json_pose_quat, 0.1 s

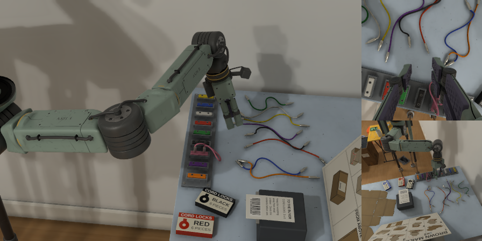R 833 120 104, 30 -5 -95, 7 -100 8, 36. Base. Camera 575 -969 1015, 8 76 -64, 99 -10 0
{"arm": {"position": [0.833, 0.120, 0.104], "rotation": [0.032, 0.987, 0.038, 0.150], "gripper": 0.036}, "base": [0.000, 0.000, 0.000]}

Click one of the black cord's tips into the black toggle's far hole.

{"arm": {"position": [0.868, 0.137, 0.097], "rotation": [0.017, 0.995, 0.069, 0.074]}}
